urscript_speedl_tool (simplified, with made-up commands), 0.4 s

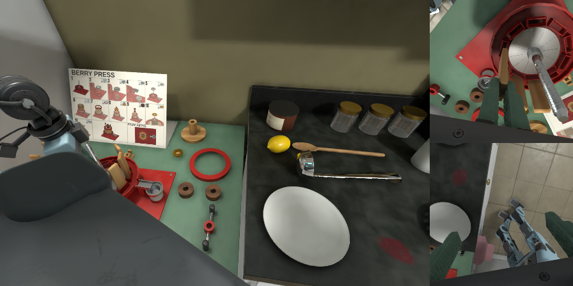R 392 153 14, 0 100 1, 29 1 -96, 110. L -318 396 343, 16 98 8, -46 1 89, 8. Base. Head 33 43. Camera 1414, 0 68 73, 100 0 0

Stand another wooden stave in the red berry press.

right: speedl(in_tool([0.000, 0.000, 0.000, 0.00, 0.00, 0.00]), a=5)
right: rq_move(0)
left: speedl(in_tool([0.015, 0.000, 0.055, 0.00, 0.00, -0.02]), a=5)
left: rq_move(255)
set_base([0.000, 0.000, 0.000])
set_head([0.00, 0.00])
